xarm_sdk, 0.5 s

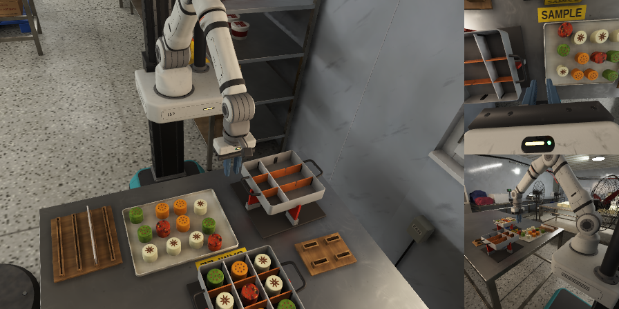R 619 33 197, 0 0 -100, 5 -100 0, 19. Base. Camera 1299 -291 933, -67 32 -67, 36 93 8
arm.set_servo_cartesian([619.0, 33.5, 197.4, -179.9, -0.2, 2.9])
arm.set_gripper_position(143)
base.move(0.0, 0.0, 0.0)

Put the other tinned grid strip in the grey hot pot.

arm.set_servo_cartesian([611.8, -111.1, 197.2, -180.3, 0.0, 2.4])
base.move(0.1, 0.0, 0.0)
